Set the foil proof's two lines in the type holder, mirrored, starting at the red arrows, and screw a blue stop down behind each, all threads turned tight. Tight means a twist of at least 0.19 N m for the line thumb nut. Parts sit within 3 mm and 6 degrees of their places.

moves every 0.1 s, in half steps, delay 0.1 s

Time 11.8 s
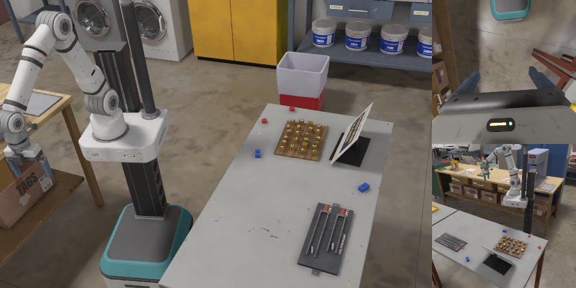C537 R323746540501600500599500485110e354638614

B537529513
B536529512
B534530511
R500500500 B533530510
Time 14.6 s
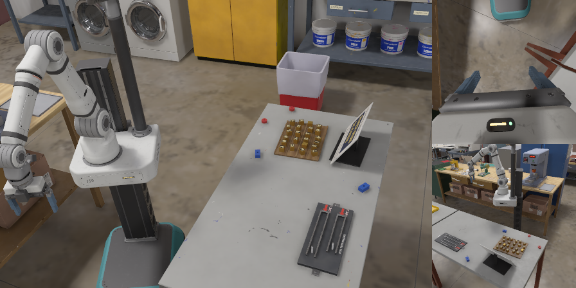C537 R340746496500600501600500502110e358638573

R502500501 B511501536
R503500499 B512501541
B513501546
B514502551
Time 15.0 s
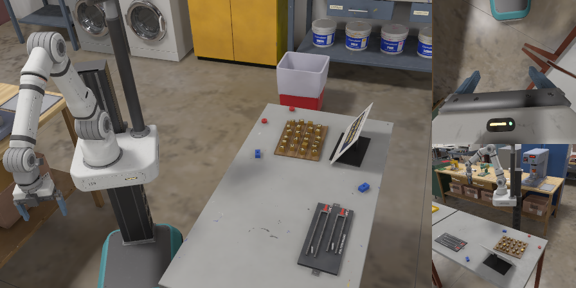C537 R350746490500600501599500510110e361638569

B516503558
B517503562
R502500501 B519504566
B521505571
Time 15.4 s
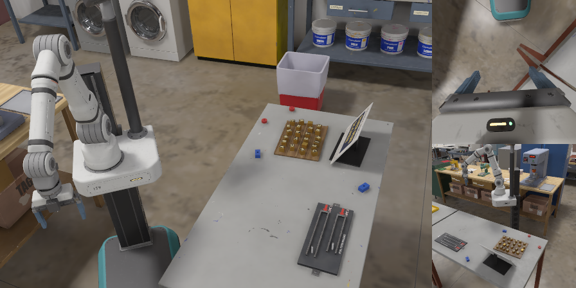C537 R368746482500600501597500524110e367638563

B522506574
B523506576
B525508579
B527510580
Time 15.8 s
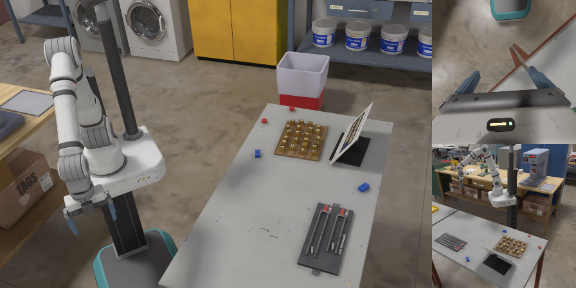C537 R394746477500600501590499543110e378638556

R507502498 B527509582
B527509586
B530513584
B530515586
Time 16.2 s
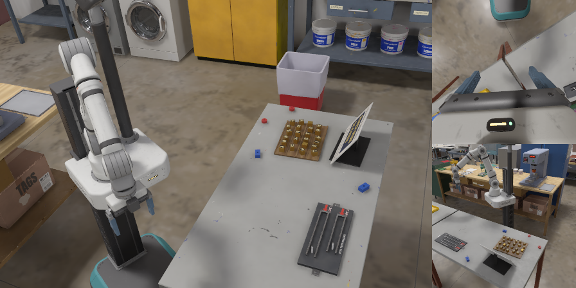C537 R426745477501600501578499562110e392638549

B527511588
B528515587
B530520580
B527518586
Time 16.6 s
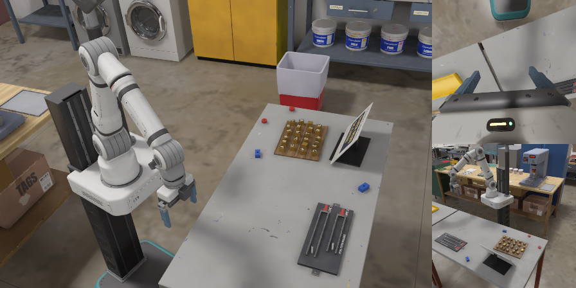C537 R463745484500600501560499580110e410638546

B526517592
B529524585
B528526587
B525521589
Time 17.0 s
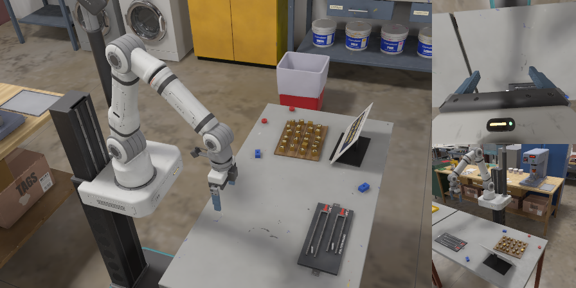C537 R497746501499600501537500593110e429638547

B527526588
B529532581
B527529585
B527529589
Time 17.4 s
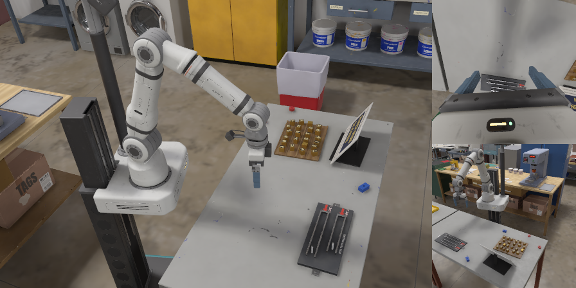C537 R523747526499600500512500599110e446638552

B531536577
R511504512 B531536578
B528532578
B529536574
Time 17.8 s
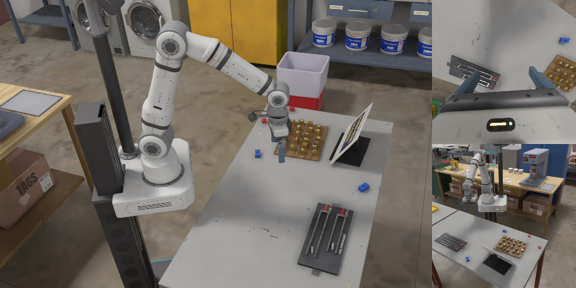C537 R541746554499600500487500599110e460638561

B530540565
B526537566
B524537566
B525542554
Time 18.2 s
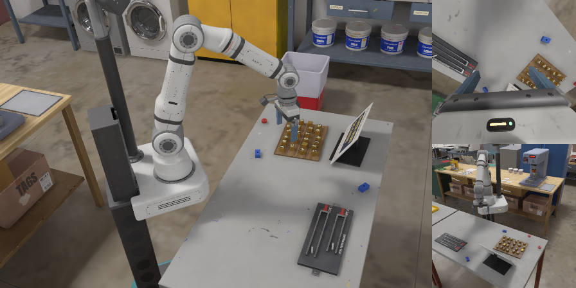C537 R552746580499600500467500594110e472638571

B523543552
B519540550
R496496486 B518543544
B517546535
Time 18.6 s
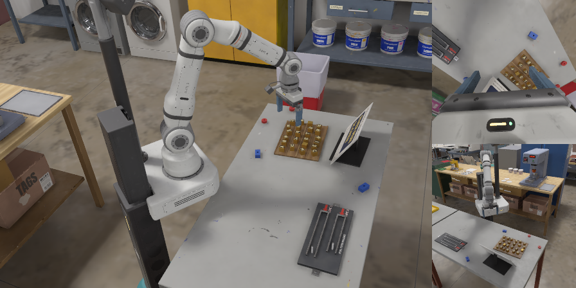C537 R557746601499600500453499588110e480638581

B514545534
B512545529
B510547521
B508547515
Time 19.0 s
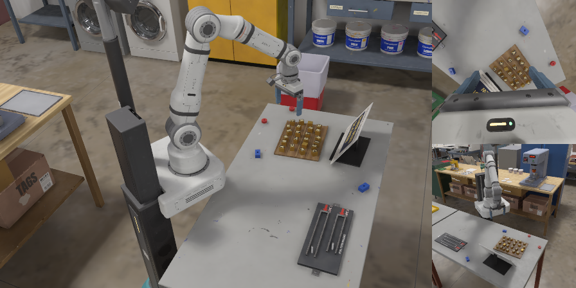C537 R559746617499600500443499582110e484638589

B505547509
R500498494 B504548502
B502549494
hold
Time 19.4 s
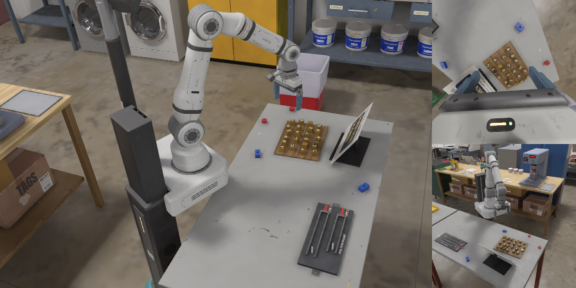C537 R559746625499600500439500579110e486638593

hold
hold
hold
R500500500
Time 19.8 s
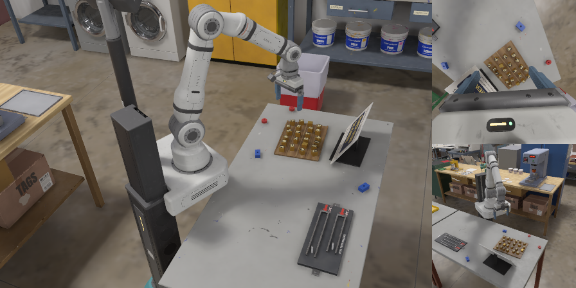C537 R560746624499600500440500580110e487638593

hold
hold
hold
R509504505500500500460 B500500500
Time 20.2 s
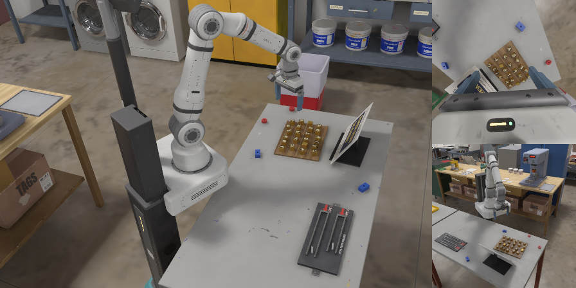C537 R560746624499600500440500580110e487638593

R522512510500500500460
R555532525500498500460
R583554541500496500460
R604574554500494500460
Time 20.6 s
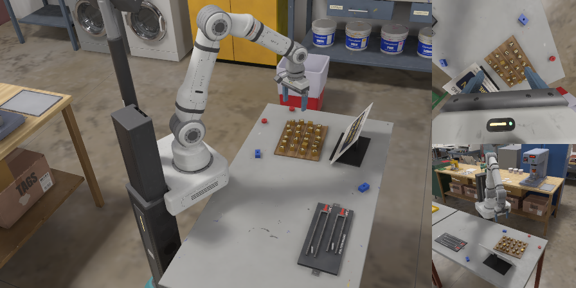C537 R568750626499600500440500580086e493640595

R616588558501494498460
R607594553501494498460
R587594542
R559592526501498498500
